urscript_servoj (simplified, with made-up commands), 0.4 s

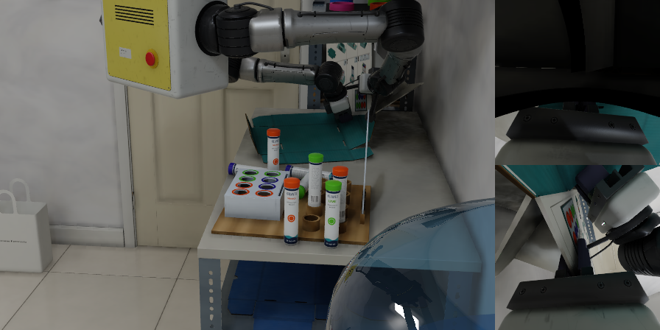R joints 98 50 -130 97 -130 -16 43, 602 -207 1041, 52 77 -38, -80 60 11, 6. L joints 60 -7 -77 61 33 -72 21, 606 -140 926, 47 -9 -88, -67 -68 -29, 4. Torso joints 420. Base. Camera -1097 -1389 1528, 67 66 -34, 70 -71 0
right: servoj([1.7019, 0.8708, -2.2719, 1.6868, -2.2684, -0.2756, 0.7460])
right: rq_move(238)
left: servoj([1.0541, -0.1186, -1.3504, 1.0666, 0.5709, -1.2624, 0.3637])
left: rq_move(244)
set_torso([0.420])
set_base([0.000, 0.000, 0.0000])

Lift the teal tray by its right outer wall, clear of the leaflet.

right: servoj([1.6557, 0.9106, -2.2143, 1.7044, -2.2313, -0.2305, 0.7121])
right: rq_move(255)
left: servoj([1.0668, -0.1010, -1.3450, 1.0683, 0.5979, -1.2351, 0.2890])
left: rq_move(241)
set_base([0.000, 0.000, -0.0004])
